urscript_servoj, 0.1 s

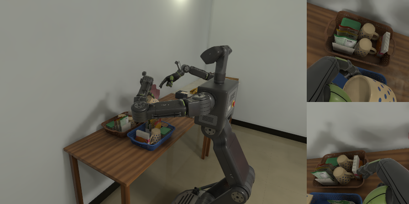R joints 70 67 -54 110 92 -60 72, 497 -194 368, -4 78 -63, 96 -14 -23, 96, tips 15 -9 124, 24 102 125, 6 102 125, -10 40 65, -22 40 58. L joints 81 43 -67 110 78 -78 115, 488 60 325, -10 -75 -66, -75 -38 54, 62, tips 15 -7 125, 24 -84 125, 6 -84 125, -10 -43 56, -22 -42 51. Torso joints 465. Base. Camera -289 1166 830, 52 -78 -36, -83 -56 2
servoj([1.2298, 1.1671, -0.9371, 1.9253, 1.6085, -1.0432, 1.2483]) # right
rq_move(0) # right
set_thumb([0.015, -0.009, 0.124]) # right
set_index([0.024, 0.102, 0.125]) # right
set_middle([0.006, 0.102, 0.125]) # right
set_ring([-0.010, 0.040, 0.065]) # right
set_little([-0.022, 0.040, 0.058]) # right
servoj([1.4156, 0.7453, -1.1704, 1.9214, 1.3614, -1.3644, 2.0005]) # left
rq_move(90) # left
set_thumb([0.015, -0.007, 0.125]) # left
set_index([0.024, -0.084, 0.125]) # left
set_middle([0.006, -0.084, 0.125]) # left
set_ring([-0.010, -0.043, 0.056]) # left
set_little([-0.022, -0.042, 0.051]) # left
set_torso([0.465])
set_base([0.000, 0.000, 0.0000])

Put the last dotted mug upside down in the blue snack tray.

servoj([1.3119, 1.1971, -0.9459, 1.9675, 1.5064, -1.1907, 1.1415]) # right
rq_move(1) # right
set_thumb([0.015, -0.008, 0.124]) # right
set_index([0.023, 0.102, 0.125]) # right
set_middle([0.006, 0.103, 0.125]) # right
servoj([1.5102, 0.6470, -1.2767, 1.9390, 1.2722, -1.5101, 1.9895]) # left
rq_move(130) # left
set_thumb([0.016, -0.028, 0.123]) # left
set_index([0.023, -0.074, 0.125]) # left
set_middle([0.006, -0.072, 0.123]) # left
set_ring([-0.010, -0.042, 0.057]) # left
set_little([-0.021, -0.041, 0.051]) # left
set_base([0.000, 0.000, -0.0002])
